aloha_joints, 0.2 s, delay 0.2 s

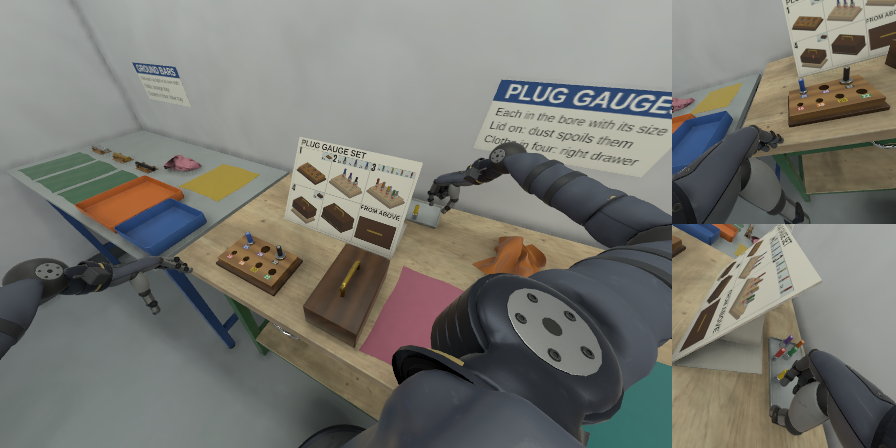R joints 98 114 -96 88 104 -57 -24, 328 -677 1024, 1 5 -100, 99 -12 0, 17, tips 15 25 124, 15 70 126, 6 43 74, -10 40 66, -22 39 59. L joints 69 24 -70 61 99 -59 -20, 637 47 944, -24 -23 -94, -62 78 -3, 96, tips 15 12 123, 21 -106 124, 4 -106 125, -13 -107 122, -28 -104 102. Torso joints 733. Base. Head -41 41. Camera 113 -56 1452, 56 -50 -66, -66 -75 0
[1.205, 0.411, -1.226, 1.059, 1.724, -1.026, -0.350, 1.00, 0.015, 0.012, 0.123, 0.021, -0.106, 0.124, 0.004, -0.106, 0.125, -0.013, -0.107, 0.122, -0.028, -0.104, 0.102, 1.704, 1.998, -1.676, 1.533, 1.808, -1.000, -0.413, 0.18, 0.015, 0.025, 0.124, 0.015, 0.070, 0.126, 0.006, 0.043, 0.074, -0.010, 0.040, 0.066, -0.022, 0.039, 0.059, 0.733, 0.000, 0.000, 0.000, -0.722, 0.722]

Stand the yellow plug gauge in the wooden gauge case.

[1.205, 0.411, -1.226, 1.059, 1.724, -1.027, -0.351, 1.00, 0.015, 0.012, 0.123, 0.021, -0.106, 0.124, 0.004, -0.106, 0.125, -0.013, -0.107, 0.122, -0.028, -0.104, 0.102, 1.753, 1.751, -1.833, 1.196, 2.049, -1.007, -0.772, 0.18, 0.015, 0.025, 0.124, 0.015, 0.070, 0.126, 0.006, 0.043, 0.074, -0.010, 0.040, 0.066, -0.022, 0.039, 0.059, 0.733, 0.000, 0.000, 0.000, -0.721, 0.722]
